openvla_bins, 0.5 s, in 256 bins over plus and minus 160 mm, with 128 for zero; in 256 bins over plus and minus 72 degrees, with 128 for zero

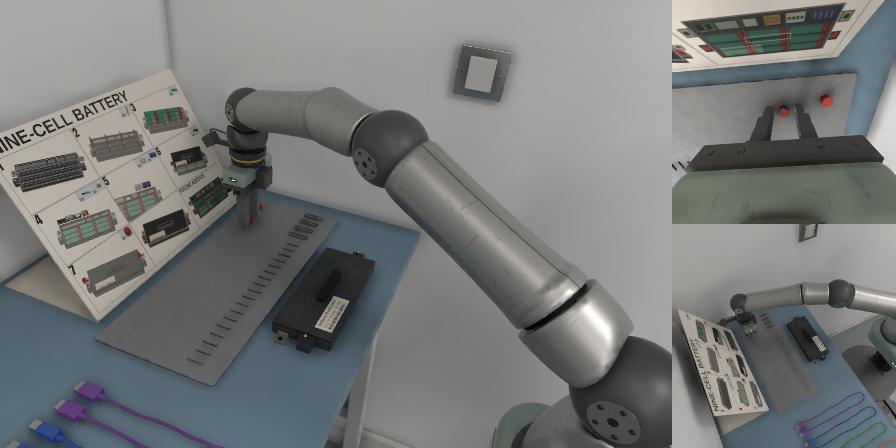R -176 -18 1031, -8 84 54, 36 -48 80, 31. Camera 1379, 8 -84 -54

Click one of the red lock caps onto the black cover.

128 128 128 128 128 128 16
